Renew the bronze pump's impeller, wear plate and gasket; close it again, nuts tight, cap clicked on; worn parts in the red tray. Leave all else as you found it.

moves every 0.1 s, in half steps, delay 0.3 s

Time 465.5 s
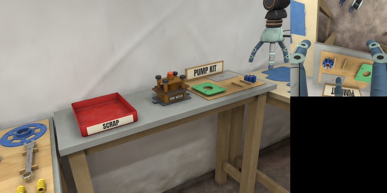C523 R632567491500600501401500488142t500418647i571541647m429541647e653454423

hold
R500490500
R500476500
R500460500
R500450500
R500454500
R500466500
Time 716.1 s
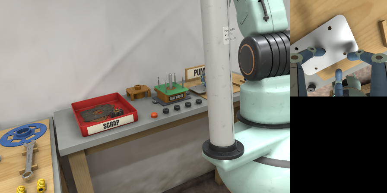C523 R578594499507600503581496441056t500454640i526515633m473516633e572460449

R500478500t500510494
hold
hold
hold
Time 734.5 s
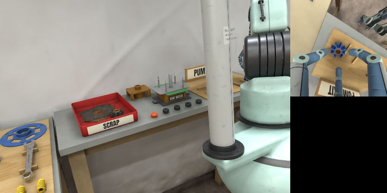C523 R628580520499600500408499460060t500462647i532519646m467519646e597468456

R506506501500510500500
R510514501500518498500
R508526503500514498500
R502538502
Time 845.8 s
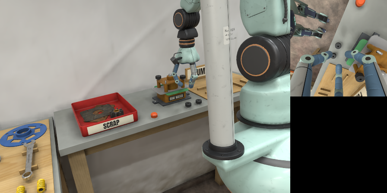C523 R537577465500600500465500594036t500474646i523513646m478514646e564446419

hold
hold
hold
R500510502500498500500
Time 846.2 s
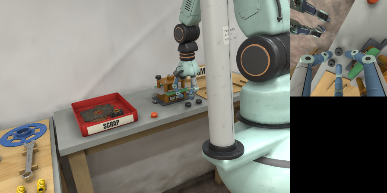C523 R537588465500600500461500592036t500474646i523513646m478514646e560450427

R500522502
R500530500
R500532500
R500530500
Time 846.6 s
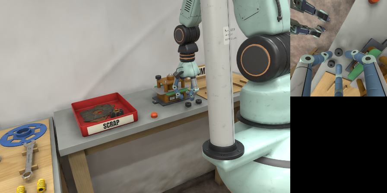C523 R537589465500600500460500592036t500474646i523513646m478514646e559450428

R500524500
hold
hold
R500500500
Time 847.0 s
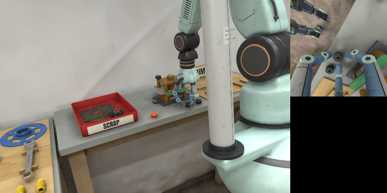C523 R537596465500600500460500592036t500474646i523513646m478514646e556454434

hold
Rt500505500i496498500m503498500
hold
Ri496498500
Rt500505500i496498500m503498500
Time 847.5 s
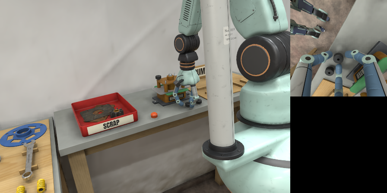C523 R537597465500600500460500592036t500474646i523513646m478514646e555454435

Rt500505500i496498500m503498500
Ri496497500m503498501
Rt500505500i496497500m503498501
Rt500503499i496497498m503498499
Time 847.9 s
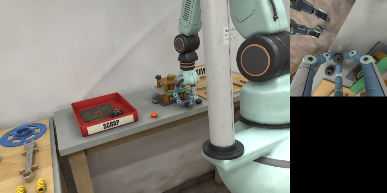C523 R537597465500600500460500592027t500479646i519511646m481512646e555454435

Rt500510495i487492493m512492493
Rt500517490i478487486m521487486
R500498500t500519489i477487484m522487485
R500478500t500518490i477487485
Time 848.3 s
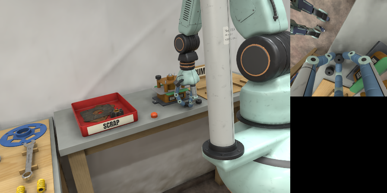C523 R537596465500600500460500592022t500483647i517510647m483511647e555454435

R500452500t500512494i483491491m515491492
R500424502500496502500i484491491m514491492
R498406504500490502500
R497400512500474500500t500513494i483490490m516490491
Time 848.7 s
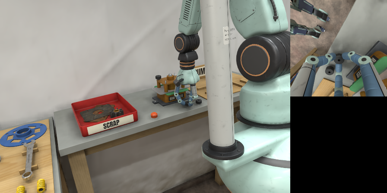C523 R537595465500600500460500592019t500484646i516509646m484510646e556453433

R496408520498458500500t500515492i481489488m518489489
R493426529498438500500t500517491i479488486m521488487
R492444537500420500500i478487485m522487486
R491468541500410500500t500518491i478487486
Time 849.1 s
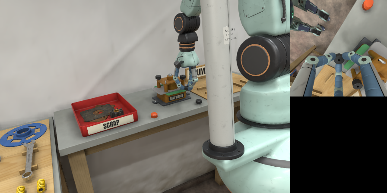C523 R537576466499600501451499587020t500484646i516509646m484510646e565446418

R491484545500404500500
R489496547500402500500
R489500545500402500500
R489500545500400500500
